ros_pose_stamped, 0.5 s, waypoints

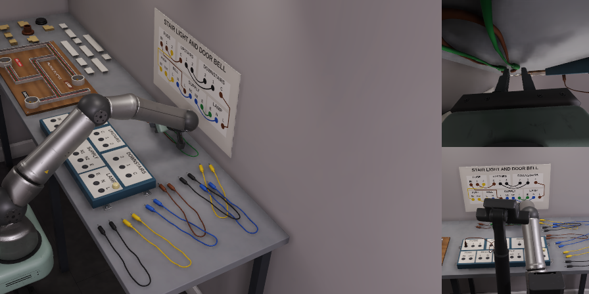R 651 215 26, -9 84 -53, -99 -10 0, 26. Base. Camera -153 -1265 1168, 49 64 -59, 83 -55 9
pose: {position: {x: 0.6508, y: 0.2149, z: 0.0258}, orientation: {x: -0.648, y: 0.588, z: 0.361, w: 0.323}}
gripper: {position: 0.0256}
base: {forward: 0.0000, left: 0.0000, turn_left: 0.000}

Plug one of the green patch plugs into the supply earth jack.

pose: {position: {x: 0.6510, y: 0.2185, z: 0.0160}, orientation: {x: -0.649, y: 0.588, z: 0.360, w: 0.323}}
base: {forward: 0.0000, left: -0.0001, turn_left: 0.000}
